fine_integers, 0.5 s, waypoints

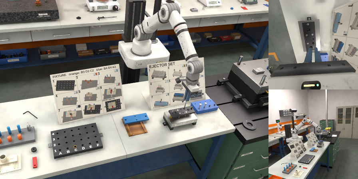R 677 69 179, 0 1 -100, -100 -2 0, 8. Base. Camera 1645 -670 1150, -72 29 -63, 32 95 8
67736,6933,17867,-22385,21955,48,834,0,0,0

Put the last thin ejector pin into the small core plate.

67672,6919,16624,-22300,22044,50,34,7,5,6
